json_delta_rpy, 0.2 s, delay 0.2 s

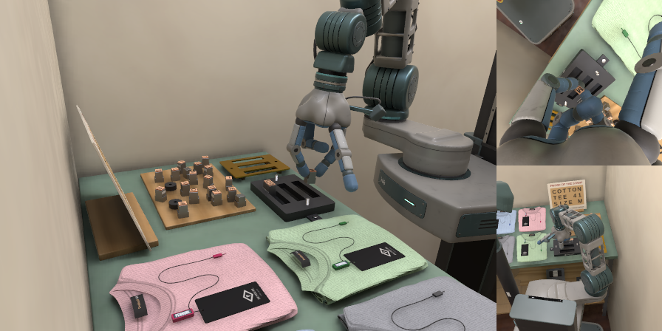R 390 62 77, 12 3 -99, 98 17 12, 13, tips 0 -16 158, 126 0 136, 0 16 158, 23 0 98. Base. Camera 650 701 353, -18 -91 -37, -98 19 2

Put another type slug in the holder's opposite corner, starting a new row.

{"arm": {"position": {"x": 0.0, "y": -0.3, "z": -8.2}, "grip": 0.00}}
